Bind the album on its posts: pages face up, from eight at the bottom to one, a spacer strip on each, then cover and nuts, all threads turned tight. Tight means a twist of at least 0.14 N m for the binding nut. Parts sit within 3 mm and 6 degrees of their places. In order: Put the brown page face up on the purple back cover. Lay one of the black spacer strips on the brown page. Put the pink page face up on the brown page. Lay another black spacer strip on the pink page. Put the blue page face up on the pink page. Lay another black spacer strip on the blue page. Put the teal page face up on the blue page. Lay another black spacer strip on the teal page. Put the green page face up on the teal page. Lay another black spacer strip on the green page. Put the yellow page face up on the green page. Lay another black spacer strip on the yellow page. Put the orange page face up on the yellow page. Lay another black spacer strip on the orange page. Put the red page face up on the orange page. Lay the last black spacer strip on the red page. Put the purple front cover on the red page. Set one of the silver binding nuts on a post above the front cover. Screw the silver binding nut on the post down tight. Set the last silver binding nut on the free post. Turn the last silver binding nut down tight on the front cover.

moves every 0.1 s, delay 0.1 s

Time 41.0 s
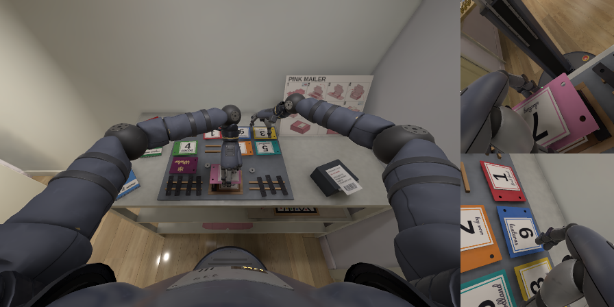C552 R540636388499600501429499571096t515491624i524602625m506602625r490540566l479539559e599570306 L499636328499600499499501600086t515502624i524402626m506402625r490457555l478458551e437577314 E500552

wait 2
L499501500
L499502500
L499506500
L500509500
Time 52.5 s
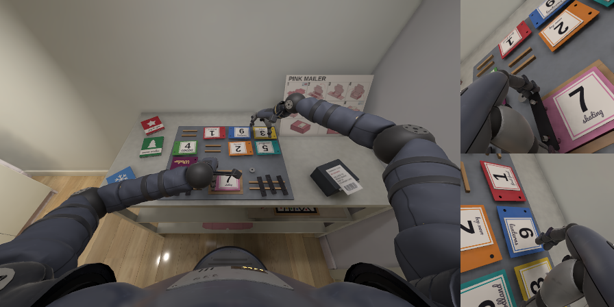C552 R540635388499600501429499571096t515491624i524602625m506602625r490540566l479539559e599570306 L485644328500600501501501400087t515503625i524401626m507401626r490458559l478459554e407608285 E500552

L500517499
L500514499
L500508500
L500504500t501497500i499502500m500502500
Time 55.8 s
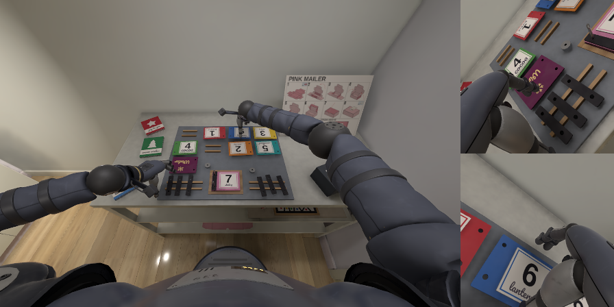C552 R516645401500600501503498600096t515491624i524602625m506602625r490540566l479539559e565576315 L440635317500600502466502406095t515508624i523399626m507397625r490459566l479461560e366570249 E500552

L500500501500500500500
hold
hold
R500502499
R500505499
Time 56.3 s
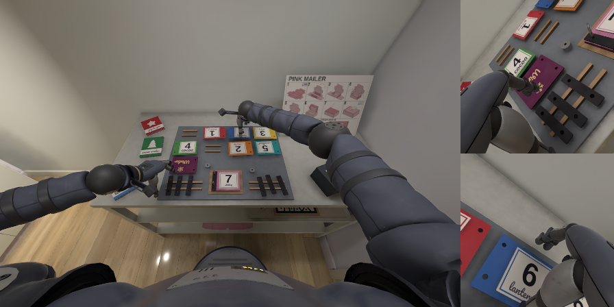C552 R516645401500600502503498600096t515491624i524602625m506602625r490540566l479539559e565576315 L440635317500600501466501406095t515508624i523399626m507397625r490459566l479461560e366570249 E500552

R501510499
R500513500
R500513500
R499511500
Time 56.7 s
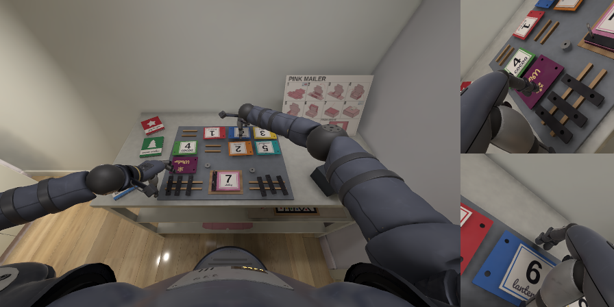C552 R516649401500600501503499600096t515491624i524602625m506602625r490540566l479539559e564578315 L440635317500600501466501406095t515508624i523399626m507397625r490459566l479461560e366570249 E500552

R500507500
hold
hold
Rt500504500i499494500m500495500
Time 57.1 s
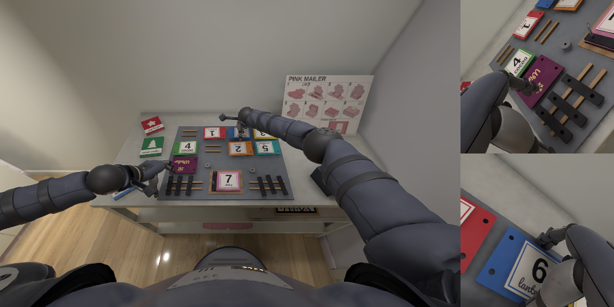C552 R516652401500600501503499600096t515491624i524602625m506602625r490540566l479539559e562580314 L440635317500600501466501406095t515508624i523399626m507397625r490459566l479461560e366570249 E500552

Rt500505500i499493500
R500500500t500505500i500494500m500494500
Rt500502500i500499500m500499500
Rt500507502i500497501m500498501r500501499l500500499
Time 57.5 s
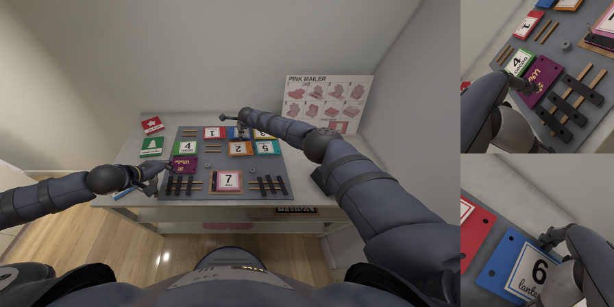C552 R516652401500600501503499600088t515494624i524597625m506597625r490540566l479539559e562580314 L440636317500600501466501406095t515508624i523399626m507397625r490459566l479461560e366570249 E500552

Rt500510502i500495501m500497500r500500497l500500497
Rm500496500l501500497
Rt500509501i500494501m500495500r500500497
Rr500500497l501501498
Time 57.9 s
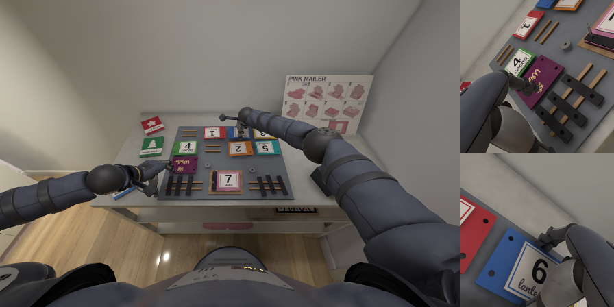C552 R516652401500600501503499600086t515496625i524597625m506597625r490540563l479539556e562580314 L440635317500600501466501406095t515508624i523399626m507397625r490459566l479461560e366570249 E500552

Ri499494501l501501498
Rr500500497l500500498
R500499500r500500497l500500498
R500495499
R500489497r500501497l500501498
R498479488
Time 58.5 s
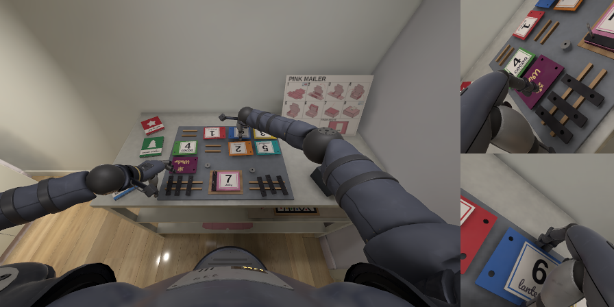C552 R516651401500600501503499600086t515495624i523596625m506597625r490540559l479540553e563580314 L440636317500600501466501406095t515508624i523399626m507397625r490459566l479461560e366570249 E500552

R495470477e528481502
R493468464e533479500
R491472454499499500500t501510502r500502499l500501499e531483498
R489483449e525492496
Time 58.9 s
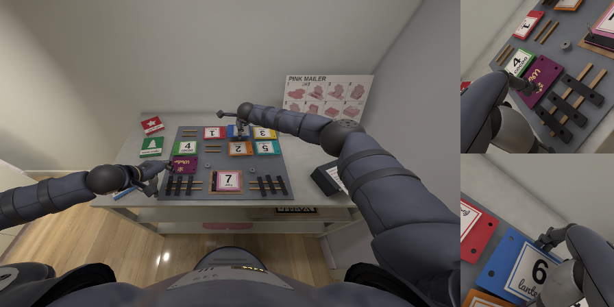C552 R514640392500600502503498600086t515495624i523596625m506597625r490540557l478541552e574573315 L440635317500600501466501406095t515508624i523399626m507397625r490459566l479461560e366570249 E500552

R489492447e519496496
R489499446e514500496
R489500446499499500500e511502496
R488501445e506505497
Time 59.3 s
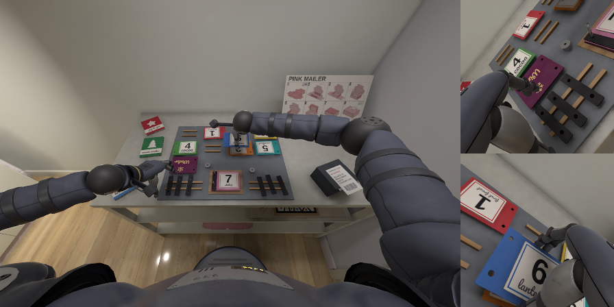C552 R510635370500600502502498600086t515496625i523596625m506597625r490542556l478542551e583571313 L440636317500600501466501406095t515508624i523399626m507397625r490459566l479461560e366570249 E500552

R488501445e503506498
R488501445499499500500e497504500
R488501447
R489501450
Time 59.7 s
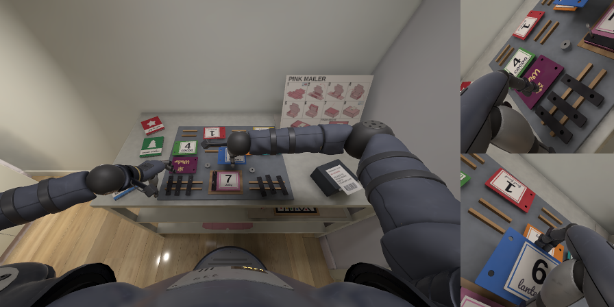C552 R505635346500600502501498600086t515496625i523596625m506597625r490542556l478542551e584572312 L440636317500600501466501406095t515508624i523399626m507397625r490459566l479461560e366570249 E500552

R491501456499499499500
R494500471
R496500485
R499500494
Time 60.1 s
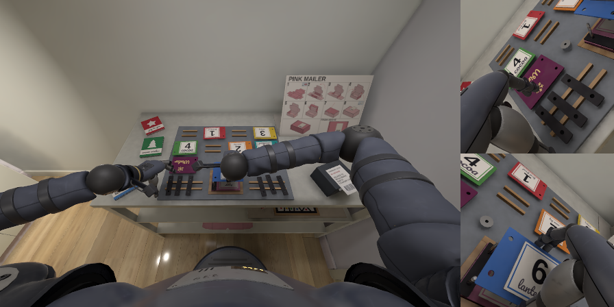C552 R501635329500600502500498600086t515496625i523596625m506597625r490542556l478542551e581576312 L440636317500600501466501406095t515508624i523399626m507397625r490459566l479461560e366570249 E500552

hold
hold
R500500501
hold
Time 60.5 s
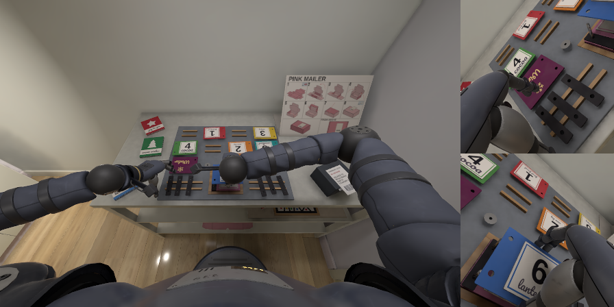C552 R501635327500600501500499600086t515496625i523596625m506597625r490542556l478542551e580577312 L440636317500600501466501406095t515508624i523399626m507397625r490459566l479461560e366570249 E500552

hold
R497501500
R495502501e495499502
R495506501e495499502
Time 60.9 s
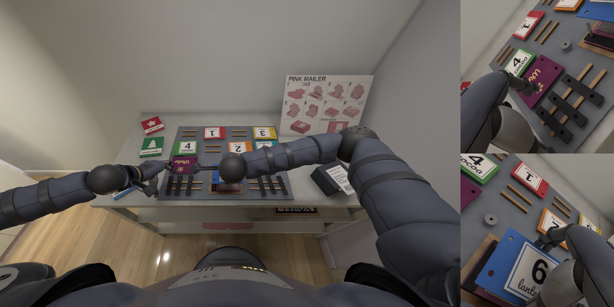C552 R500636327500600501500499600086t515496625i523596625m506597625r490542556l478542551e580577312 L440636317500600501466501406095t515508624i523399626m507397625r490459566l479461560e366570249 E500552

R496509501e496503500
R498511500
R500511500
R500508500t499509501i500494501r499501499
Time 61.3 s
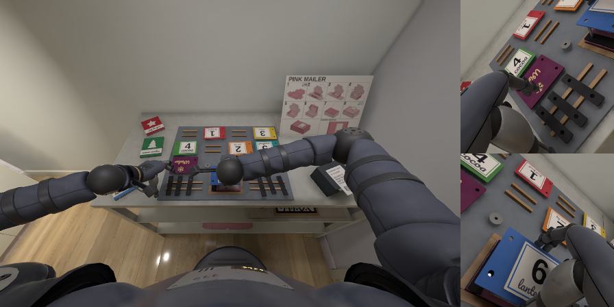C552 R499640328500600501500499600086t515496625i523596625m506597625r490542556l478542551e578578312 L440636317500600501466501406095t515508624i523399626m507397625r490459566l479461560e366570249 E500552

R500505500
hold
hold
hold
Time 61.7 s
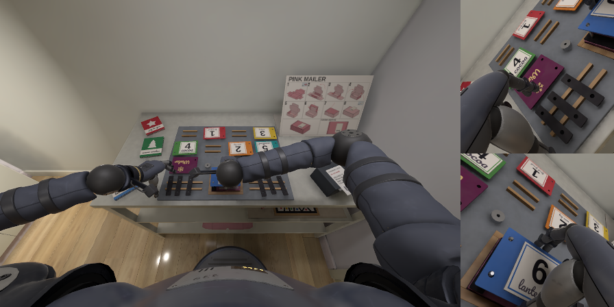C552 R499642328500600501500499600086t514495624i524596625m506597625r490543556l478542551e578580312 L440636317500600501466501406095t515508624i523399626m507397625r490459566l479461560e366570249 E500552

R500503500
R500507500t501508501i500496500m500497500r500500501
R500513500l501499501
R500517500t501507501
R500517499i500496501r500500501
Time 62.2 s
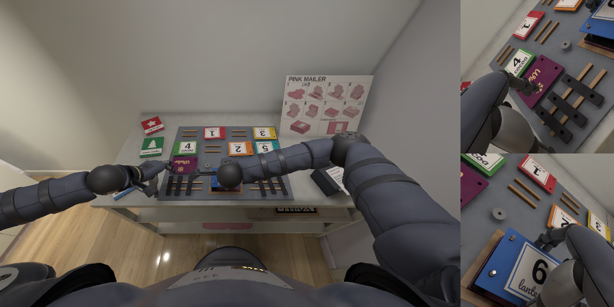C552 R499645328500600501500499600086t515495624i524596625m506597625r490543556l478542551e578581311 L440636317500600501466501406095t515508624i523399626m507397625r490459566l479461560e366570249 E500552

R500514499l500500501e499505499
R500508500m500498500r500499501
Rt501505501i500497501r500500501
R500500500t500502500i500499500m500499500r500500499
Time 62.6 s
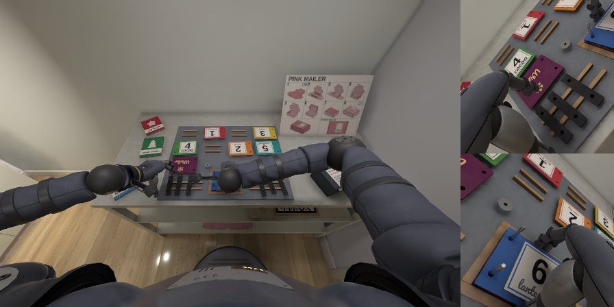C552 R499650328500600501500499600087t515495624i524596625m506597625r490542557l478541552e577584311 L440636317500600501466501406095t515508624i523399626m507397625r490459566l479461560e366570249 E500552

Rt500499500i500501500m500501500l500500499
Rt500498500i500502500m500502500r500500499
Rt500497500i500504500m500504500
Rt500497500m500504500
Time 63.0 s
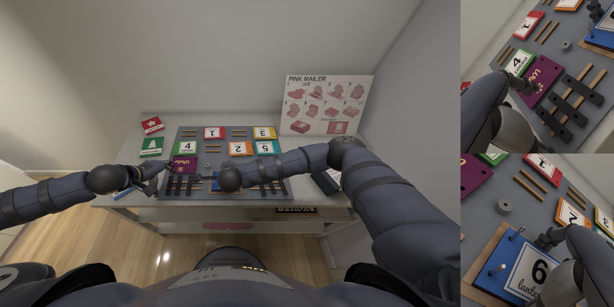C552 R499650328500600501500499600091t515493624i524599625m506599625r490542557l478541552e577584311 L440635317500600501466501406095t515508624i523399626m507397625r490459566l479461560e366570249 E500552

Rt500499500i500504500r500500502l500500502
Ri500502500r500498506l500500503
Rl501499503
Rr500500504l501498505
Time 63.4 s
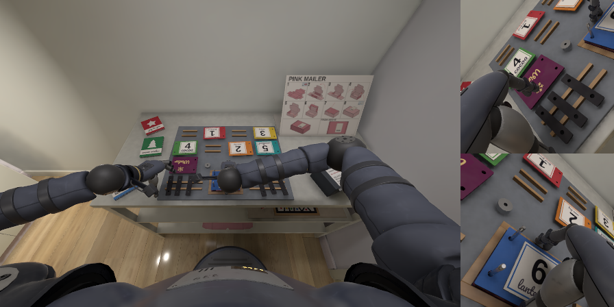C552 R499650328500600501500499600096t515492624i524603625m506602625r490541561l478541554e577584311 L440636317500600501466501406095t515508624i523399626m507397625r490459566l479461560e366570249 E500552

Ri499499500r500501503
Rr500500502l501499504
Rr500500502
R500499500
R501495500r500499501 L500501502500498500500
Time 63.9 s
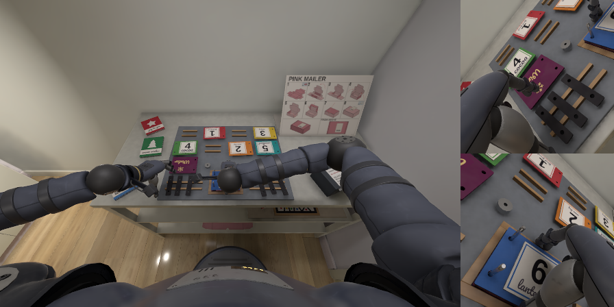C552 R499650328500600501500499600095t515492624i523602625m506602625r490541565l479539559e577584311 L440636317500600501466501406095t515508624i523399626m507397625r490459566l479461560e366570249 E500552

R502490502r500499501 L499504505501496500500
R509487508 L498508512502492499500
R518487516 L497511518503487499500
R528492526500499501500e529484496 L497513523504484499500
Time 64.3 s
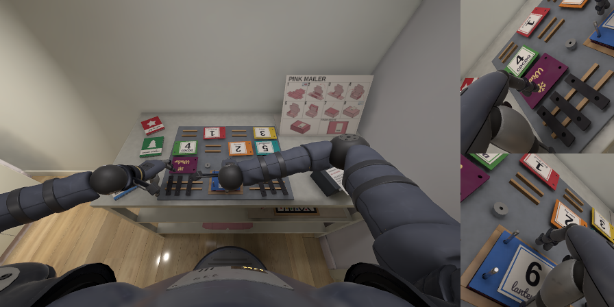C552 R500647329500600501500499600095t515492624i523602625m506602625r490540566l479539559e579582311 L440637320501600503472503404095t515508624i523399626m507397625r490459566l479461560e367572251 E500552

R536497533e534485492 L497513526504482500500
R540499537500499500500e533486490 L496513526504482500500
R540500537e531487489 L497512523504484500500
R540500538500499500500e527488489 L497510515503489500500
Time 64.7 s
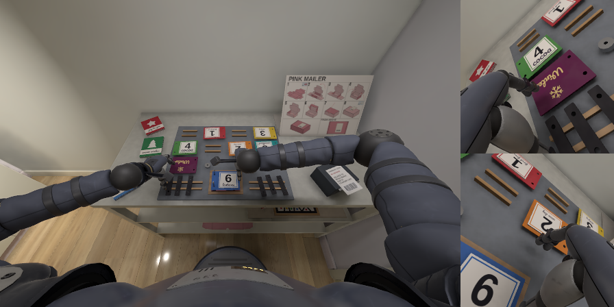C552 R514645342500600501498499600095t515492624i523602625m506602625r490540566l479539559e592575308 L438643331501600508497508400095t515508624i523399626m507397625r490459566l479461560e371582257 E500552

R540500537e524490489 L498508509502494501500
R540499537e522490489 L499507504501497501500
R540500537501499500500e516493491 L501506501
R539500536e514492492 L500504499
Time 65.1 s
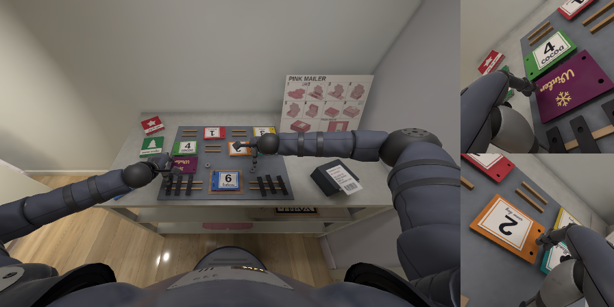C552 R531645358500600501497499600095t515492624i523602625m506602625r490540566l479539559e603571303 L437647336499599511509511401095t515508624i523399626m507397625r490459566l479461560e374587260 E500552

R536499533 L500503499
R526499524 L500502498
R516500515500499500500 L500501496t500501500
R507500507 L500500495
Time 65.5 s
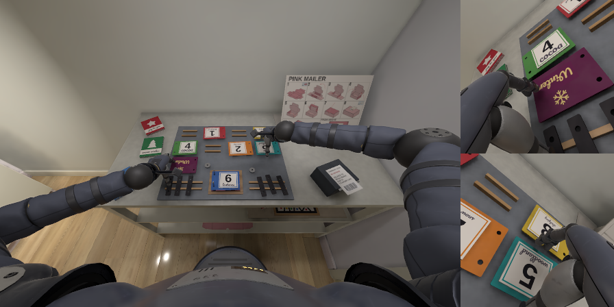C552 R546645372500600501496499600095t515492624i523602625m506602625r490540566l479539559e607568301 L437648335499599511509511401095t515508624i523399626m507397625r490459566l479461560e374588259 E500552

L500499495
R500500500 L500496496
L500493496
L501492488497500500500
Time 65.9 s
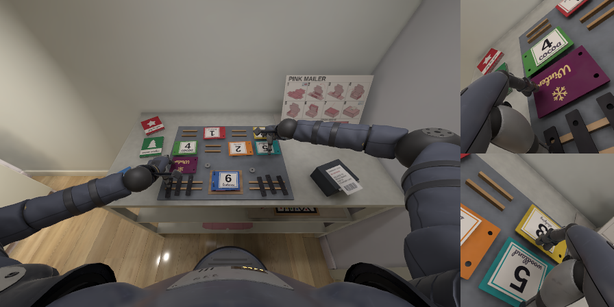C552 R548645374500600501495499600095t515492624i523602625m506602625r490540566l479539559e608568301 L437648333499599511509511401096t515509624i523399626m507397625r490459566l479461560e374587258 E500552

L502493478495500499500
L503496472494500499500
L502498472494500500500
L502500482495500500500
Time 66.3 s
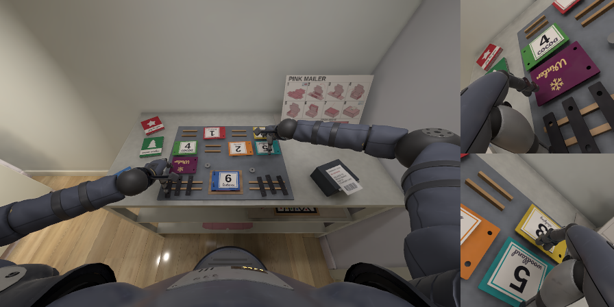C552 R548645374500600501495499600095t515492624i523602625m506602625r490540566l479539559e608568301 L438645325500600505509505401096t515509624i523399626m507397625r490459566l479461560e372584256 E500552

L501500493
L501500498
hold
R500499500
